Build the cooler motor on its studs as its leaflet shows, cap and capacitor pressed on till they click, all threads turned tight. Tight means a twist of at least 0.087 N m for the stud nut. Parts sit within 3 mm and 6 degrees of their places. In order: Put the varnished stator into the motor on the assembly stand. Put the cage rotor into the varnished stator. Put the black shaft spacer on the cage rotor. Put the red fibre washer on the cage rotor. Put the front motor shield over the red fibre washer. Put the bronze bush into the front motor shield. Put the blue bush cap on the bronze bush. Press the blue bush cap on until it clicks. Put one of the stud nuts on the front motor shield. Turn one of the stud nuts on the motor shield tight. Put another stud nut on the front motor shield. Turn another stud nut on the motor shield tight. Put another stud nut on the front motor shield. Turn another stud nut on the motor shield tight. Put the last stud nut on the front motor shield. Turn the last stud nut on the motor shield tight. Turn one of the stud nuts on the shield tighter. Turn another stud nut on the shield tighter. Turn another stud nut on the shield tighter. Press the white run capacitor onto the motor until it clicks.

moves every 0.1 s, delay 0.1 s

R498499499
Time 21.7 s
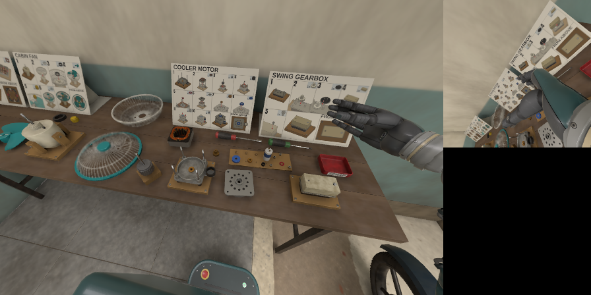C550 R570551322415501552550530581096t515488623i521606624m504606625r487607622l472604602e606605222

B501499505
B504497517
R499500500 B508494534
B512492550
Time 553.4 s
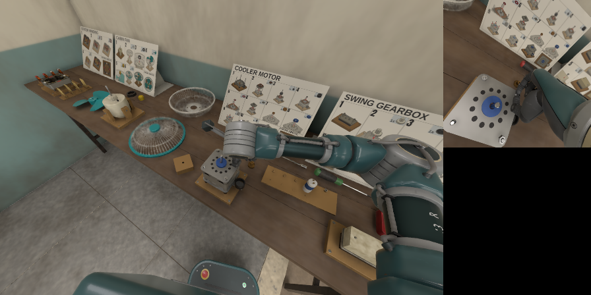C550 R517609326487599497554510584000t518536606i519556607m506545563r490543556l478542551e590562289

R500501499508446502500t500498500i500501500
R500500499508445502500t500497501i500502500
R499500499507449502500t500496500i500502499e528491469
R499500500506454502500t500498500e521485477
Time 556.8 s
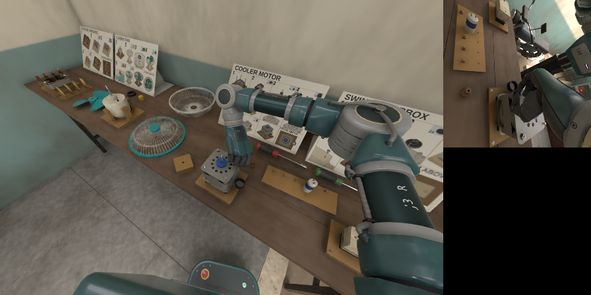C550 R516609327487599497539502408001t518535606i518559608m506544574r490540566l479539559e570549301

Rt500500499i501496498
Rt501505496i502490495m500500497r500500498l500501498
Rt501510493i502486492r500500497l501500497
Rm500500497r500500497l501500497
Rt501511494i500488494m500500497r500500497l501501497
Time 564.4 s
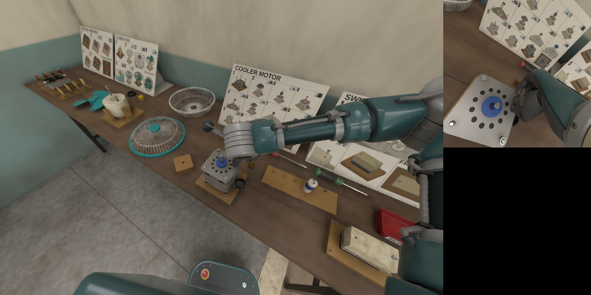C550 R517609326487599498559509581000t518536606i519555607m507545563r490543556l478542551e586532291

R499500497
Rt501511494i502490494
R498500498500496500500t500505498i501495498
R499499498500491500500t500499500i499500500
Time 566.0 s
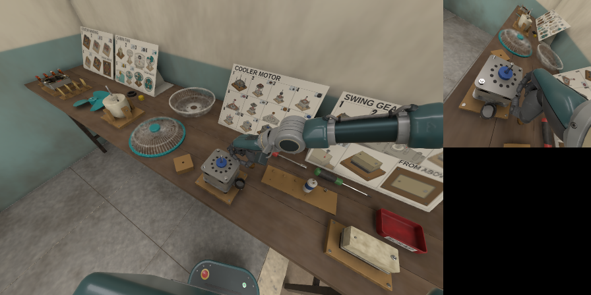C550 R517609327488599497424493565006t519532606i518561607m507545563r490543556l478542551e601523274

R500500499503478501500i499501500m500499505r500500503l500500502e519550496
R498499499504471501500t499500500m500499506r500498506l501498505e514560499
R498499499505464502500i500502500m500500506r500499504l500499503e505562504
R498499499506458502500m500500506r500498505l501498505
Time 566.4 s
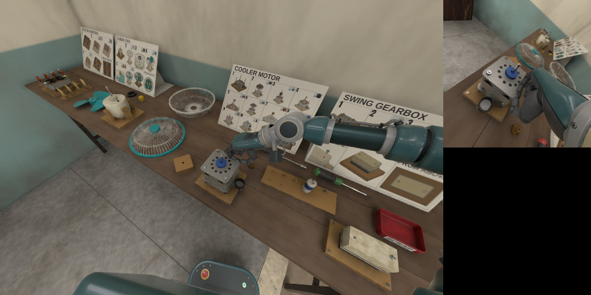C550 R517610327488599497406489532006t518532606i518561608m507544568r490542560l478541555e607543274

R498500499507452502500m500500505
R497499500508447502500m500500504r500498503
R497499499508444502500r500500502l500500502e464512533
R498499499508444501500r500500502
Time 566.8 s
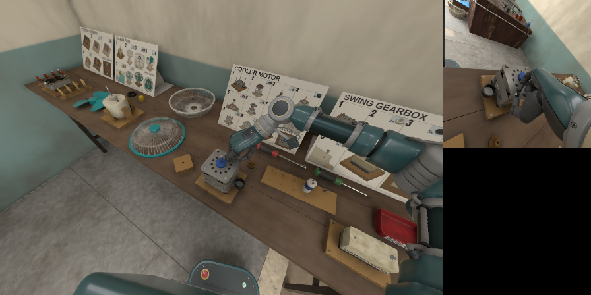C550 R516609327487599498409487462006t518532606i518563607m507544573r490540564l479539558e600558281

R498500498508444501500e458499531
R498500498508444501500e457490529
R498500498508444500500e460485524
R499500498508444500500e461485521
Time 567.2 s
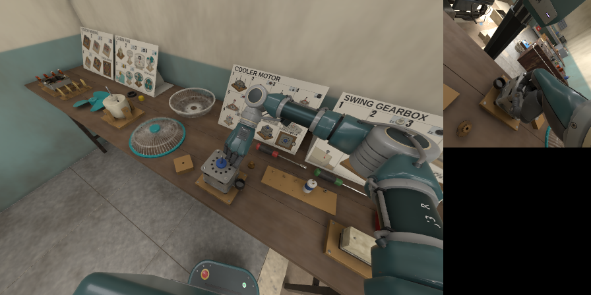C550 R516609326485599497466492406006t518532606i518563607m507544574r490540566l478539559e584558294

R499500499508444500500e467479516
R499499499508453500500
R499500499505474499500
R500500500502492499500e494494502
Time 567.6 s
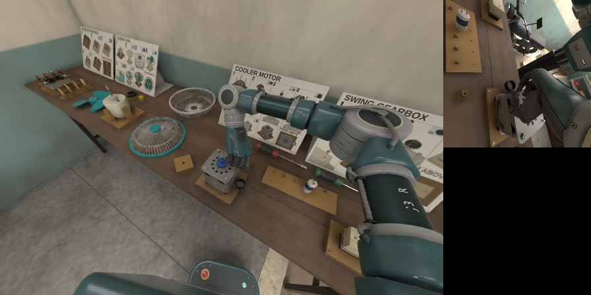C550 R516609326486599497537502407006t518532606i518563607m507544574r490540566l478539559e572551300

hold
hold
hold
Rt500504500i500496500
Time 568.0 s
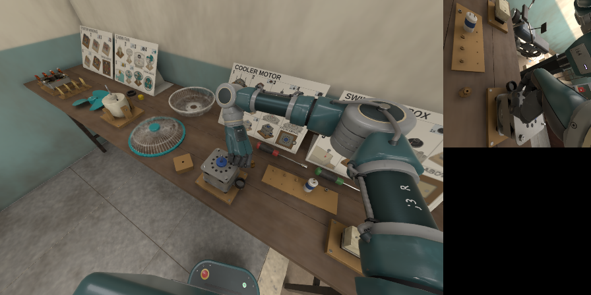C550 R516608326487599497539502408006t518532606i518563607m507544574r490540566l478539559e571548300

R499500499500501500500t500505500
R499499499500505500500i500495500
R499499499499511499500t500498500i501495500
R500500500496528499500i501495500
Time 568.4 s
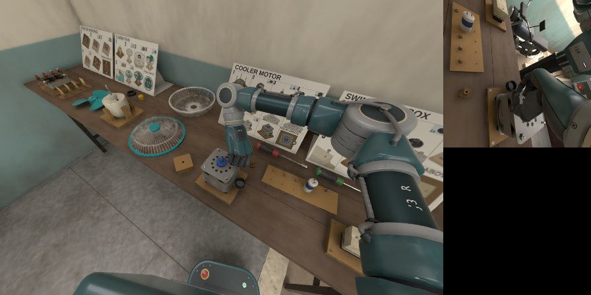C550 R516608326487599498534502406001t518535607i518558608m507544574r490540566l478539559e571548300

R499500500494545499500t500500499i500499499e521508492
R500500501493554498500t501507496i501494496m500500498r500500498l501500498
R500500501492555498500t501513494i502490493m500500497r500500497e534505483
R499500501492555499500t501512494i502488493m500500497l501500497
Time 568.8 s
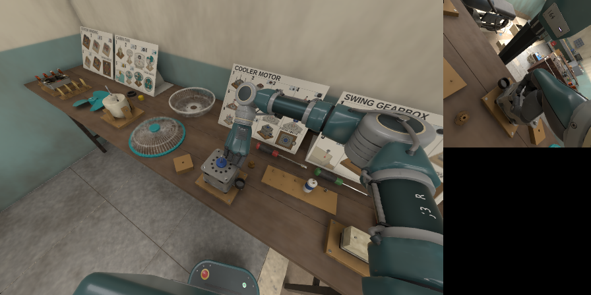C550 R516609326488599497470494405000t518535605i519557607m507544573r490540565l479539558e579552297

R499499501493555498500t502513494i502487493m500500497r500500497
R500499501493556498500m500500497r500500497l501500498e540497471
R500500500493556498500m500500497l501500498
R500500500493556498500i499487491m500500497r500500497l500500498e534487468
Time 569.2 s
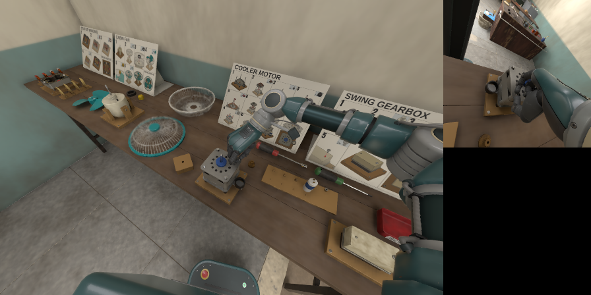C550 R516608327488599497415488448000t516536605i522556608m507544569r490540562l479540556e595551286

R500500501493554499500e527477471
R500500500495546499500t504512493i500486491m500500497r500501497l500500498
R500501500496537499500
R500501500496533499500m500500497r500501498l500501498
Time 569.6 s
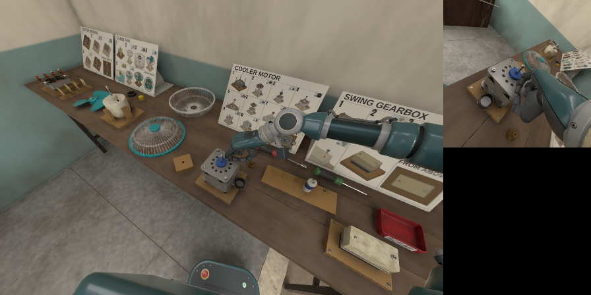C550 R517609327488599497405489528000t516536606i521556608m507544565r490540558l479540553e606543276

R500501499496528499500e490454498
R500501499497521499500
R500501499498517498500m500501499r500501499l500501499
R501501498498516499500e478464503
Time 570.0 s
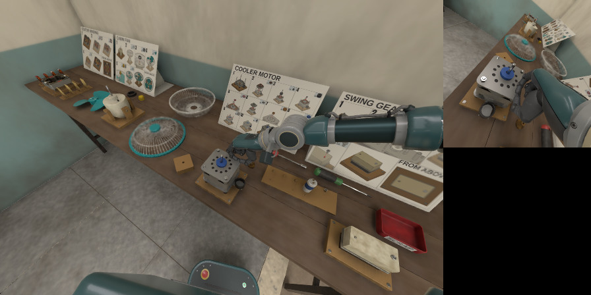C550 R517609327487599497422491562000t517536606i520556608m507544563r490541557l478541552e602526274

R500501498497515499500e491486501
R500501497497515499500r499502499
R500501498498516499500e516525498
R500501497497521499500e516535500
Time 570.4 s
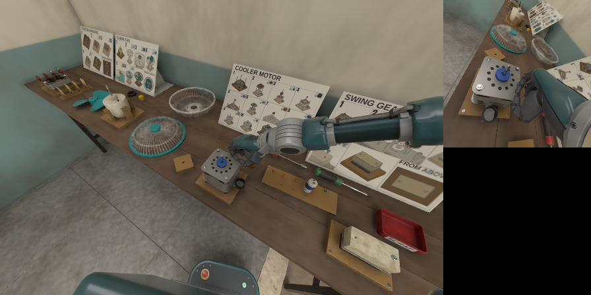C550 R517609327487599497437494578000t517536606i520557608m507545562r490543556l478541551e599518274

R500501497495533498500
R500501497494543498500
R500501497494550497500e479509524
R499501497493554497500
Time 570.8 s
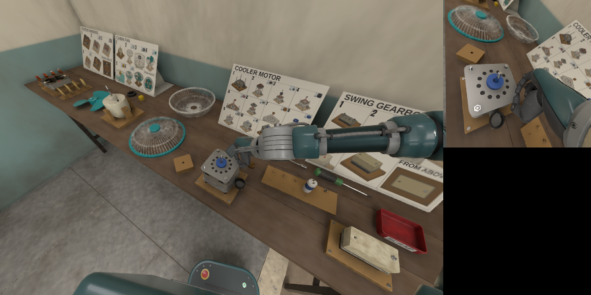C550 R517609327487599497484501599000t518536606i520557608m507545562r489543556l478541551e601530277

R499501497492556497500e460497533
R499501497493552498500
R499500497496533498500
hold
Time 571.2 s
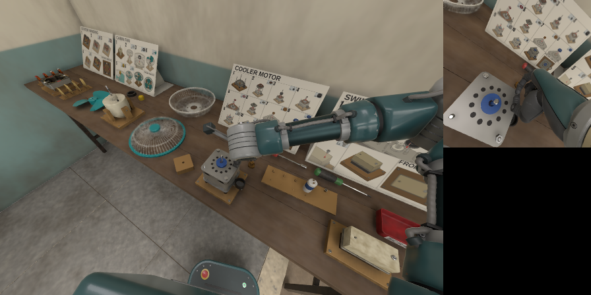C550 R517609327487599498556509583000t518536605i520555607m507545562r489543556l478541551e587530290

R499500498499502499500
R499500498
hold
Rt502509496i501490495
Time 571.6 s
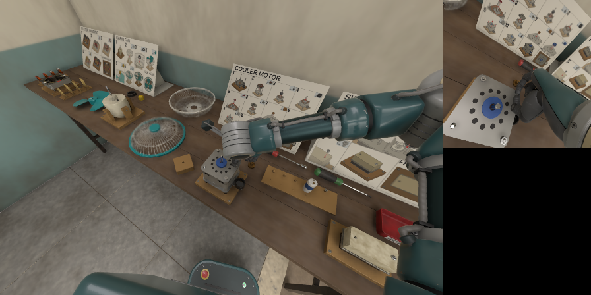C550 R517609326487599498560510580000t518536605i520555607m507545562r489543556l478541551e584530291

R499500498500496500500t501503498i500496498
R499500498501489500500t500499500i499500500
R499501499503471501500t500499500i499501500e523499485
R499501499506454502500t500498500i500502500
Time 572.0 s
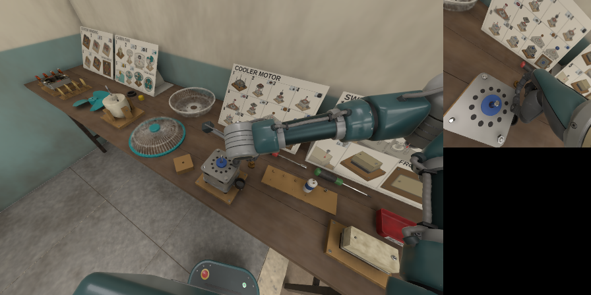C550 R517609326488599497554509583000t518535606i520556608m507545562r489543556l478541551e585530290

R499500499507445503500t500498500i500502500e542504467
R499500499507444503500t500496501i500503499
R499500500507449502500t500498500i500502500e526498473
R498500500507454502500t500500499i499501500e513488482
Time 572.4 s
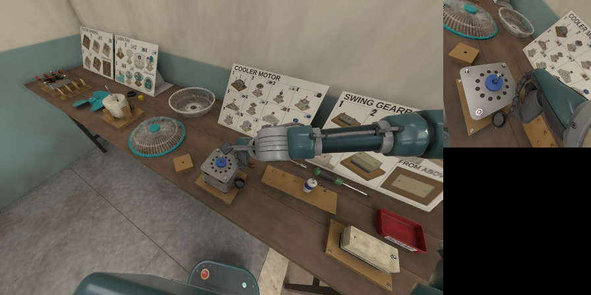C550 R517609327488599496476501597006t518532606i520560607m507545562r489543556l478541551e599530279

R498499500506460502500e498473491
R499499500505471502500
R499499501504480502500
R499499501503483501500
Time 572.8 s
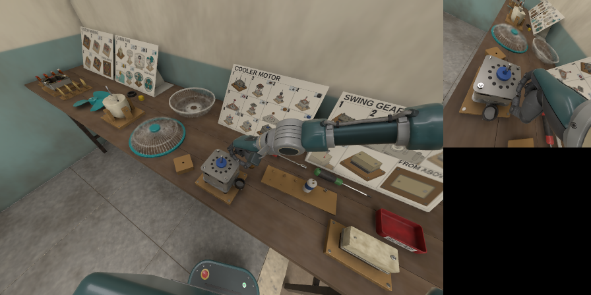C550 R517610327488599497432494573005t518533605i519561608m507545562r489543556l478541551e600522275

R499498501503484501500i501499500
R498499499502483501500t500500501i500501500m500499503r500498502l500499501e523542495
R499500499502482501500t499499501i499501500m500499506r500499504l500499503
R498500499503475501500m500500507r500498507e515557499
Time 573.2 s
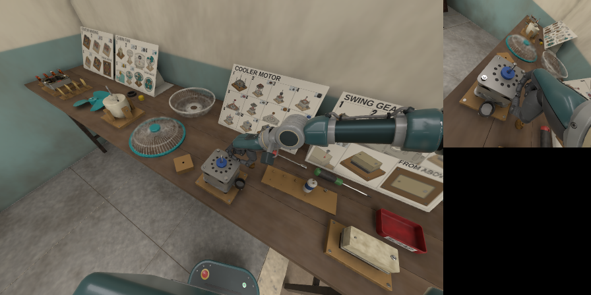C550 R517609327488599497416491554005t518533606i520561608m507544564r490542557l478541552e603528274

R497499499505467501500i499501500m500500506l501499505e509564502
R499499499506461502500m499500506r500500504
R499499500507454502500r500500502l500500503
R497499500507447502500r500500502l500500502
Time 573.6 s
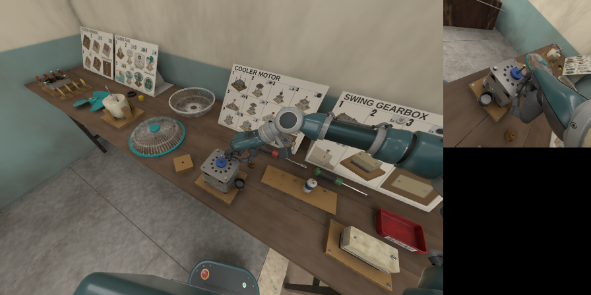C550 R517609327488599497401488507006t518532606i518562608m506544572r490541563l478540557e606550275

R497499499507444502500m500500501
R497499499508444502500r500500502l501500501e462508532
R498500498508444502500r500499501l501500501
R498500498508444501500e458492529
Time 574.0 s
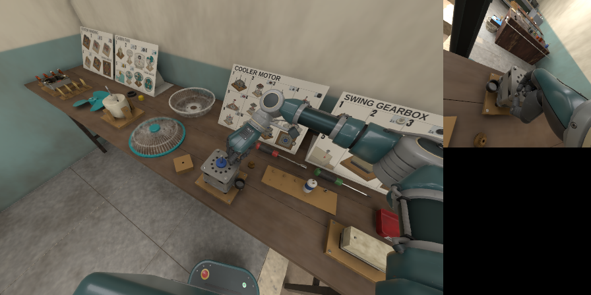C550 R516609327486599498427488432006t517532606i518563608m506544574r490541566l478540558e594559287

R498501498508444500500e457486527
R498499498509444500500
R499500498509444500500e466480517
R499500499508448500500e470475513
